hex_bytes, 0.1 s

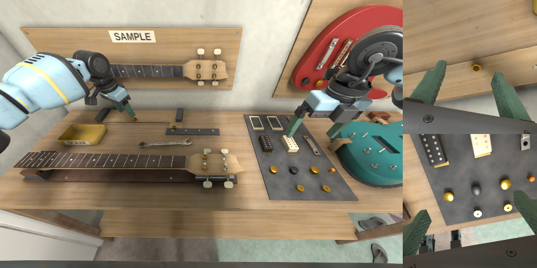R 311 288 280, 0 100 0, 100 0 -1, 110. L -319 369 483, 6 99 15, -87 -2 49, 60. Base. Camera 1304, 0 72 69, 100 0 0

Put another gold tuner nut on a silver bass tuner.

8008008008008008000207FC84184B8037ED78073D800800800
